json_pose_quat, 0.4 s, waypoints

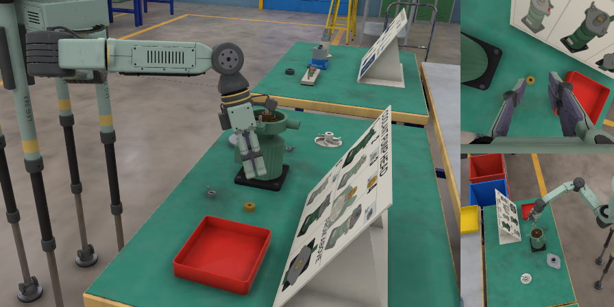R 822 6 118, 33 3 -94, 66 -72 21, 42. Base. Camera 1319 -735 585, -54 71 -44, 79 62 3
{"arm": {"position": [0.822, 0.006, 0.118], "rotation": [0.047, 0.914, 0.370, 0.160], "gripper": 0.042}, "base": [0.000, 0.000, 0.000]}

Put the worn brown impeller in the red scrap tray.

{"arm": {"position": [0.802, 0.052, 0.257], "rotation": [0.020, 0.913, 0.234, 0.334]}}
